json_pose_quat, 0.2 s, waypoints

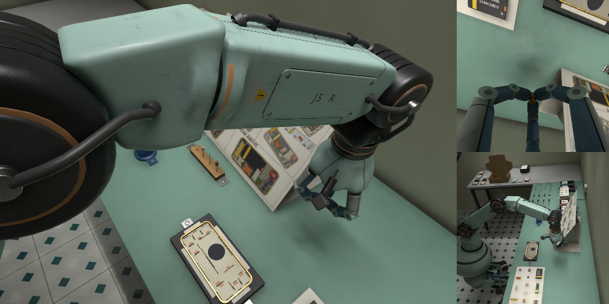R 434 -443 123, 0 -1 -100, 75 66 0, 7, tips 0 -12 131, 10 5 131, -10 6 131. Base. Camera 123 -350 561, 64 19 -75, 29 -96 1
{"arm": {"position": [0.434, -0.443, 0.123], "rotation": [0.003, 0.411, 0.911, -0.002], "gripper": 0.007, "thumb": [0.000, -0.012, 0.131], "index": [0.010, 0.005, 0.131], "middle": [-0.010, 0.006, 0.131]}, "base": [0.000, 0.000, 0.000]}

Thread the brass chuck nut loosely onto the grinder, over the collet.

{"arm": {"position": [0.421, -0.404, 0.133], "rotation": [-0.001, 0.293, 0.956, 0.000], "gripper": 0.000, "thumb": [0.000, -0.007, 0.128], "index": [0.003, 0.001, 0.126], "middle": [-0.003, 0.002, 0.126]}}
